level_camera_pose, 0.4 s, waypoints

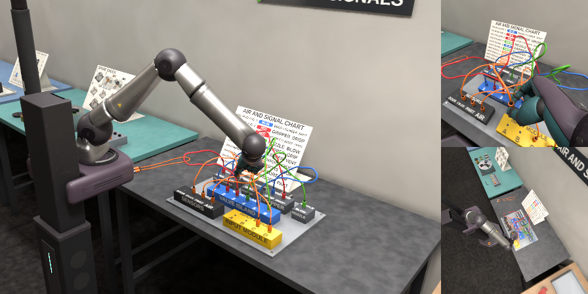R 79 690 1361, -41 86 28, 56 0 83, 1, tips 15 36 124, 16 59 125, 7 45 63, -11 43 56, -22 42 50. Base. Camera 1726, 1 40 92, 100 -2 0
R520673590459586528556500583001t500500500i500500500m500500500r500500500l500500500 B500500500

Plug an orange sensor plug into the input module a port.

R520697591449579535557500582000t500512496i502487495
